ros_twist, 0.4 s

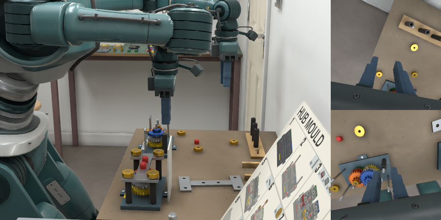R 331 5 110, 0 0 -100, -15 -99 0, 20. L 520 186 164, 0 0 -100, 2 -100 0, 31. Base. Camera 248 -1188 485, 6 96 -28, 100 -7 -1

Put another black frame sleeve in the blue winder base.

right_twist: {linear: {x: 0.090, y: -0.178, z: 0.065}, angular: {x: 0.00, y: -0.01, z: 0.09}}
right_gripper: {position: 0.020}
left_twist: {linear: {x: 0.113, y: -0.156, z: -0.106}, angular: {x: 0.00, y: 0.01, z: 0.00}}
left_gripper: {position: 0.031}
cmd_vel: {linear: {x: 0.000, y: 0.000}, angular: {z: 0.000}}
